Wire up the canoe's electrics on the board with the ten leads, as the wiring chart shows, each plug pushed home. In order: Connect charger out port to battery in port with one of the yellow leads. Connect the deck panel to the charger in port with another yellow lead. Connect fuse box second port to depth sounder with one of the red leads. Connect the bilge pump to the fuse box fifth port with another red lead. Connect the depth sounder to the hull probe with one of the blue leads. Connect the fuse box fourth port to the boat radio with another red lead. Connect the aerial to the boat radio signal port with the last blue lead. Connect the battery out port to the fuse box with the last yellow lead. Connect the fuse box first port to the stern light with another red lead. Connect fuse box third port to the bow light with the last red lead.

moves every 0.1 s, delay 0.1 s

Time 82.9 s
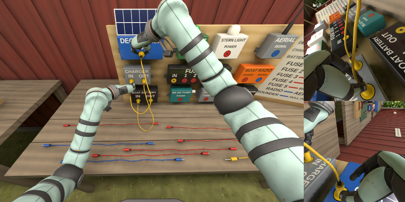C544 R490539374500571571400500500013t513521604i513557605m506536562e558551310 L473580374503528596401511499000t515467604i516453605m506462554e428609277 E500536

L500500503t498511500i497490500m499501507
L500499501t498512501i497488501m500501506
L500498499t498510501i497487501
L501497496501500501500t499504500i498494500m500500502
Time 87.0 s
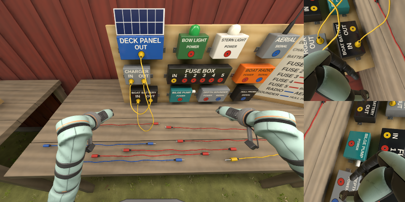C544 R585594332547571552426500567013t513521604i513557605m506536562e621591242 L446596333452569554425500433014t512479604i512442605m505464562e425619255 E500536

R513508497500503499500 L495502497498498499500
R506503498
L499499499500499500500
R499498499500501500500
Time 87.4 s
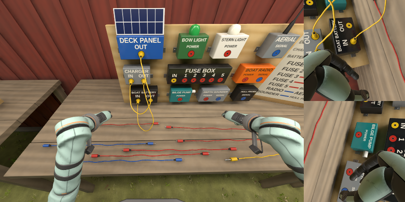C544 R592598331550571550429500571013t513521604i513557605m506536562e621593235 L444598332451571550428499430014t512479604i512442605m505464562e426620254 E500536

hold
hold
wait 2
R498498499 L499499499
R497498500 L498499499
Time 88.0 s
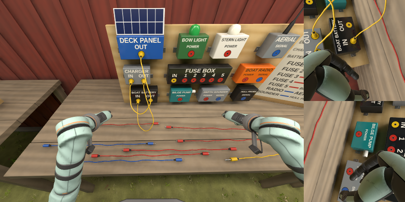C544 R592598331550571549430500571013t513521604i513557605m506536562e621593236 L444598332450571550429499430014t512479604i512442605m505464562e426620254 E500536

hold
hold
hold
B500497500
B498489500
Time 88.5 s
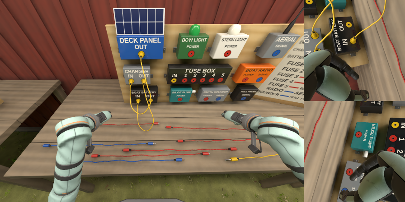C544 R592598331550571549430500571013t513521604i513557605m506536562e621593236 L443598332450571550429499430014t512479604i512442605m505464562e426620254 E500536

R501499499 B497478500
B495466499
B494456499
B493448499
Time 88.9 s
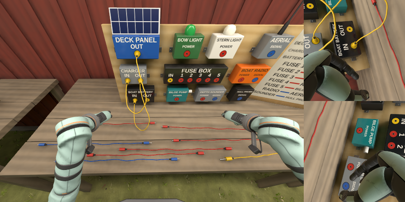C544 R593598331551571549430501571013t513521604i513557605m506536562e623593236 L444598332451571550429500430014t512479604i512442605m505464562e428620254 E500536

B492442499
B491438499
B491437499
B491438498
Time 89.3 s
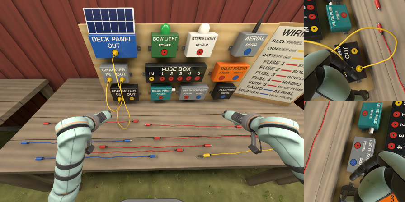C544 R592598331550571549430500571013t513521604i513557605m506536562e621593236 L444598332450571550429499430014t512479604i512442605m505464562e426620254 E500536

B492441498
B493447499
B494455499
B495464499
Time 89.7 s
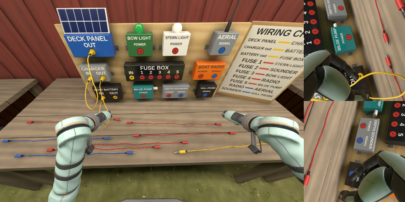C544 R591599331550571549430500571013t513521604i513557605m506536562e620593237 L443598332450570550429499430014t512479604i512442605m505464562e424620254 E500536

B496475500
B498487500
hold
hold
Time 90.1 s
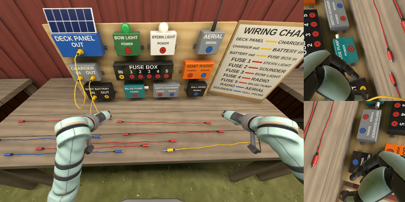C544 R590599331550571549430500571013t513521604i513557605m506536562e619593237 L442598332450570550429499430014t512479604i512442605m505464562e423620254 E500536

hold
hold
hold
hold
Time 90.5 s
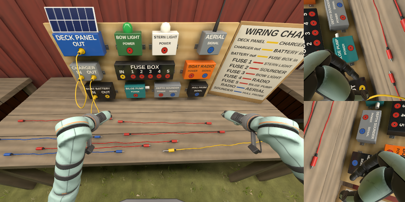C544 R592598331550571549430500571013t513521604i513557605m506536562e622593236 L444598332450571550429499430014t512479604i512442605m505464562e426620254 E500536

hold
hold
R498500501500502500500t500501500i500499500 L499501501500498500500
R497503502500505500500t500505499i501495499 L502504503500496500500t501495499i501505499m500500499
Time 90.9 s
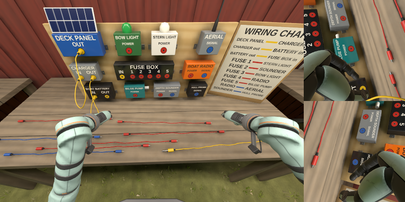C544 R592598331550571549430500571013t513521604i513557605m506536562e621593236 L443598332450571550429499430014t512479604i512442605m505464562e426620254 E500536

R497507505500508500500t500501500i500499500 L504508506500493500500t500499500i500501500m500499500
R496511508500511500500t500506499i501494499m500500499 L505511509500489500500t501494499i501506499m500500499e502499504
R494514510500514499500t499498501i499502501m499500500 L506514512500486500500t500501500i500499500m500500501e499497508
R493516512500517499500 L507517513501484499500e505498509
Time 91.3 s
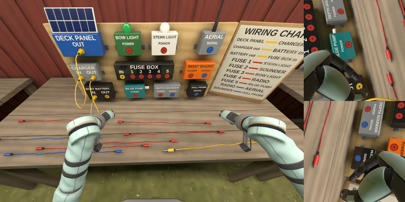C544 R591602333555571543439500579009t513524604i513554605m506536562e617598240 L445602335445571544437499422010t513476604i513445605m505463562e427620255 E500536

R493517512500518500500 L508518514501484499500e508498510
R493517512501517500500t500499500i500501500 L508517514500484500500e507496513
R493516512501517500500 L507516513500484500500e507494516
R493517512500517500500 L507517513500484500500e508494516
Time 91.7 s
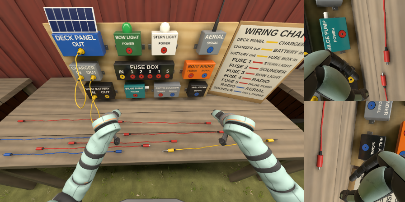C544 R589610339565571527461500592012t513522605i513556606m505536562e605607249 L448610341436571529458499409011t513477604i513444605m505464563e430619259 E500536

R493517512500517499500 L508518514501484500500e510494517
R493516512500517499500 L508517514501484499500e513493517
R494516512500517500500 L507517514500485499500e517493516
R494517511500516500500 L507517513500486500500
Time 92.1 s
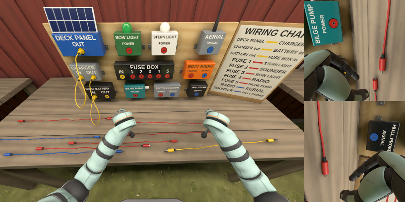C544 R586618344570571509487500599011t513522604i513556606m505537562e591613257 L452618346430571512482500402011t513478604i513444605m505464563e435616266 E500536

R495517509500513500500 L506516510501488500500
R496515507501510500500 L504515508501490500500
R498514504501507500500 L502515505500494499500
R499514501500504500500 L501514502500497499500
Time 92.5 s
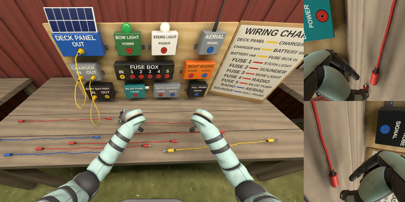C544 R584626348570571494508500600011t513522604i513556606m505537562e581614263 L454626351429570499502500400011t513478604i513444605m505464563e444614271 E500536

R499512500 L500512500
R499510499 L500510499
R499507499 L500507499
R500503499 L499504499
